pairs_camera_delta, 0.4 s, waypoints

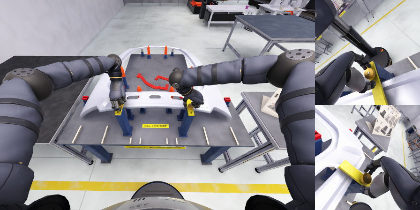R 182 3 629, -1 64 76, 100 -6 6, 38, tips 14 20 124, 23 74 126, 5 73 125, -10 42 56, -22 42 51. L -214 0 631, 0 64 77, -10 -76 64, 39, tips 17 -19 124, 24 -73 125, 7 -73 125, -10 -42 57, -22 -42 51. Base. Head 0 50. Camera 774, 0 -64 -77

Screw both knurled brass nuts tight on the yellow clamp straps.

R: position x=-1 y=+1 z=-1 rotation rx=+0.3 ry=-35.2 rz=-42.0 grip=+11 thumb thumb_x=+1 thumb_y=-6 thumb_z=+0 index index_x=+1 index_y=+5 index_z=+0 middle middle_x=+1 middle_y=+6 middle_z=+1 ring ring_x=+0 ring_y=-2 ring_z=+9 little little_x=+1 little_y=-3 little_z=+7 | L: position x=-1 y=+0 z=-1 rotation rx=-0.2 ry=-35.6 rz=-42.4 grip=+10 thumb thumb_x=-1 thumb_y=+5 thumb_z=+0 index index_x=+0 index_y=-6 index_z=+0 middle middle_x=+0 middle_y=-5 middle_z=+0 ring ring_x=+0 ring_y=+1 ring_z=+6 little little_x=+0 little_y=+1 little_z=+5 | base forward=+0 left=+0 turn_left=+0.0
